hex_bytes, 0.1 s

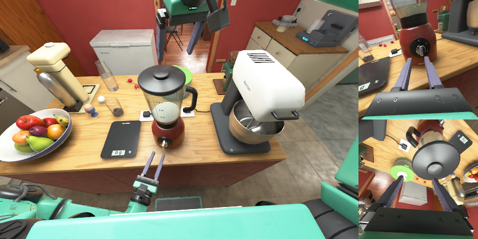R -10 153 351, -20 89 41, -89 0 -45, 80. L -91 503 186, 23 14 96, 96 10 -24, 33. Camera 1479, 0 80 61, 100 0 0

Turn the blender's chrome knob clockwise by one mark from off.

8008008008008008000008248298018408287B9965
